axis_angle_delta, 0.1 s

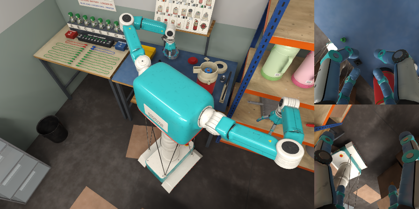R 336 -498 981, 0 -1 -100, -96 -30 0, 126, tips 0 -72 124, 72 0 123, 0 73 123, -73 0 123. L 352 320 1015, -1 -1 -100, 80 60 -1, 38, tips 0 26 123, 26 0 123, 0 -26 123, -26 0 123. Base. Camera -466 -462 2019, 36 44 -82, 71 -70 -6

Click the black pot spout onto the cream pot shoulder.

right position: 0.0 0.0 0.0; rotation: -0.75 -0.64 0.16 0.1; thumb: 0.0 0.0 0.0; index: 0.0 0.0 0.0; middle: 0.0 0.0 0.0; ring: 0.0 0.0 0.0
left position: -1.0 4.8 -3.6; rotation: 0.02 0.00 1.00 6.0; gripper: 3.8; thumb: 0.0 0.0 0.0; index: 0.0 0.0 0.0; middle: 0.0 0.0 0.0; ring: 0.0 0.0 0.0
base: 0.0 0.0 0.0
